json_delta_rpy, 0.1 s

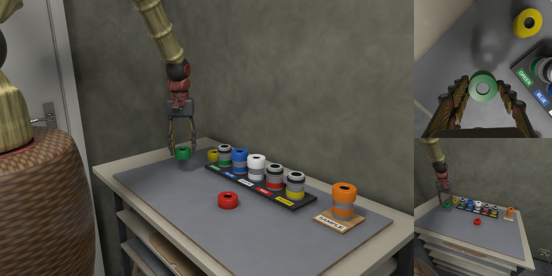R 613 197 952, 0 0 -100, 76 -65 0, 57. Base. Camera -14 -751 1360, 58 75 -31, 78 -62 -3

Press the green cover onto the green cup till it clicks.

{"arm": {"position": {"x": 18.3, "y": -11.0, "z": 10.2}, "grip": 0.37}}
